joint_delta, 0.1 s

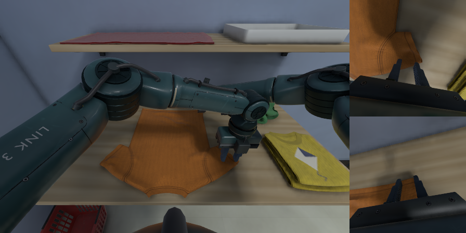R joints 100 18 -123 72 -118 44 -104, 693 -119 818, 69 -1 -72, 0 -100 1, 32. L joints 103 -21 -109 65 112 -74 80, 391 -185 817, 0 -1 -100, -1 -100 1, 32. Torso joints 266. Base. Head 0 38. Camera 116 0 1206, 79 0 -62, 0 -100 0

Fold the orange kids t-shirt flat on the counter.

R501509500504504483477500 L501499499501499501502500 B500500500 E500500
